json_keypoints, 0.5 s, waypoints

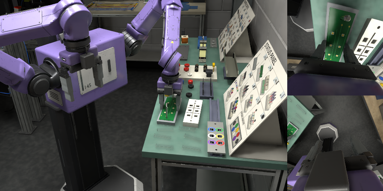R 390 -251 281, 0 0 -100, 0 -100 0, 94. L 385 151 29, 0 0 -100, 88 47 0, 57. Camera 1029 -677 672, -60 63 -49, 74 67 -4
{"right": {"points": [390.3, -250.6, 401.2, 390.3, -193.5, 281.3, 390.5, -307.5, 281.2]}, "left": {"points": [385.2, 150.9, 148.5, 418.8, 169.3, 28.5, 351.3, 132.9, 28.6]}}

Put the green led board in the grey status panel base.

{"right": {"points": [390.2, -251.0, 401.2, 390.2, -193.9, 281.2, 390.4, -307.9, 281.1]}, "left": {"points": [385.2, 150.5, 147.3, 425.4, 172.6, 27.3, 344.6, 129.0, 27.3]}}
